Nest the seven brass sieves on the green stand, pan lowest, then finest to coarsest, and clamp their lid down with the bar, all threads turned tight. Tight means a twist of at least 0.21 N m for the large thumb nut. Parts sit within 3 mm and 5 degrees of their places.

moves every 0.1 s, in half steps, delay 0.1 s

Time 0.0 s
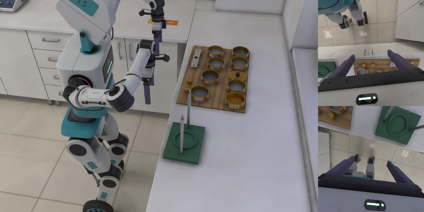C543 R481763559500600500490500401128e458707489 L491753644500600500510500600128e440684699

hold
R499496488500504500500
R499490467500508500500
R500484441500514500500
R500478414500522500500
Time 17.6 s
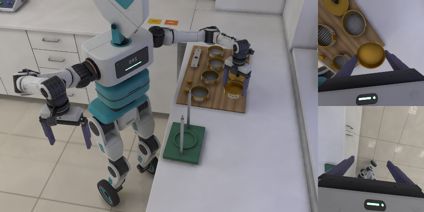C543 R414728450500600500401500515128e367695499 L587778585500600500573500431104e565737652

Re500498500 L440404440e505420452
L440406440e498410450
L440404440e491408446
L439404438e482404445
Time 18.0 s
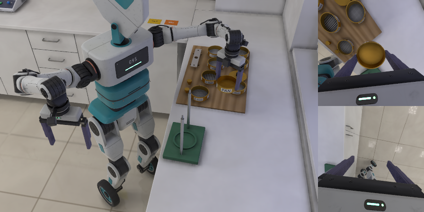C543 R414729450500600500401500515128e367695499 L574757572500600500572500431104e565718641

L437406437e470398447
L431416432e460400442
L427426427500502500500e450408437
L420444419e449432428
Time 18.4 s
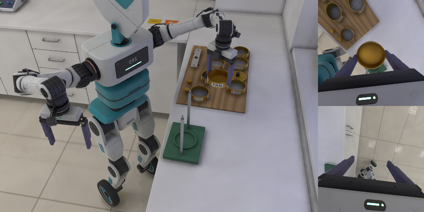C543 R414728450500600500401500515128e367694499 L559739557500600501572501430104e556696627

L415462414e453458421
L412482411e453476416
L411494409e448486414
L409500410e444494413
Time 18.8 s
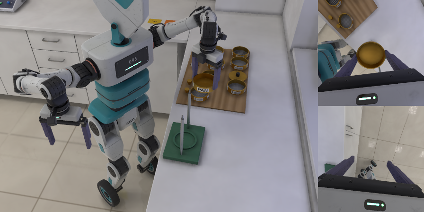C543 R414729450500600500401500515128e367694499 L539733537500600501572501430104e545689608

L412504413e438498420
L431526432497500499500
L456552456
L481574481
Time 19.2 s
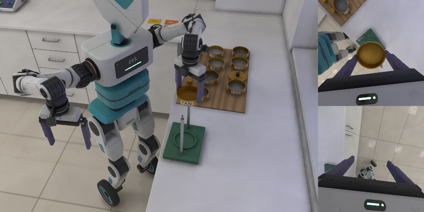C543 R413729450500600500401500515128e367695499 L523742522501600500572500430104e535691594

L496584495
L502586499e529532505
L501586502e525530504
L499586503e525540500
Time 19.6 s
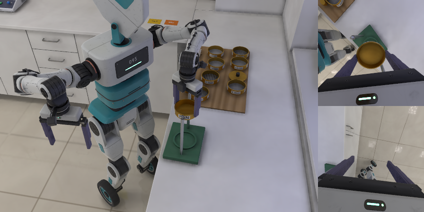C543 R414728450500600500401500515128e367694499 L523759522500600500572500430104e541699594

L500586500e522544497
L502586499e518542496
L500584500e516540499
L500570500e512532498
